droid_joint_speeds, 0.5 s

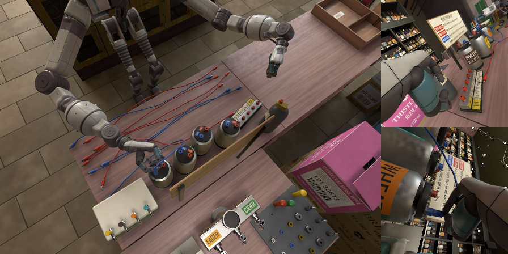R joints 82 54 -51 82 -28 6 22, 995 -387 256, 98 -17 -11, 20 95 24, 0, tips 16 48 132, 27 66 137, 9 54 88. L joints 74 38 -5 69 87 -77 -53, 884 429 196, 31 -35 -88, -57 67 -47, 10, tips 24 -36 133, 26 -80 135, 8 -54 93. Torso joints 416. Base. Camera 1222 -413 1184, -31 27 -91, 58 81 4

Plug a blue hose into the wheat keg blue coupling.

[0.09, 0.05, -0.09, 0.05, 0.02, -0.04, 0.05, 1.00, 0.000, 0.005, -0.003, 0.002, -0.007, -0.005, 0.000, -0.001, -0.002, -0.01, 0.01, 0.01, 0.01, 0.01, 0.00, 0.00, 0.91, 0.000, 0.000, 0.000, 0.000, 0.000, 0.000, 0.000, 0.000, 0.000, 0.000, 0.000, 0.000, 0.000]
